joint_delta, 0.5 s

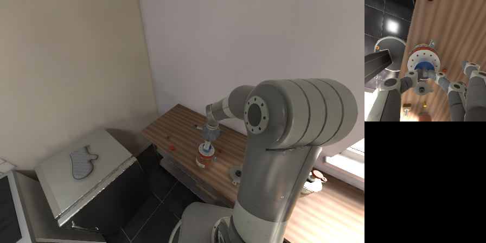R joints -17 15 -5 120 -13 50 11, 506 90 233, 5 -1 -100, 98 -21 5, 8, tips 0 -17 175, 30 94 176, 0 14 177, -30 97 176. Torso joints 899. Base. Camera 21 171 883, 71 13 -69, 18 -98 0

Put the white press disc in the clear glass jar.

R495523500512507454523492t500513494i500500500m500479490r500500500 B500500500
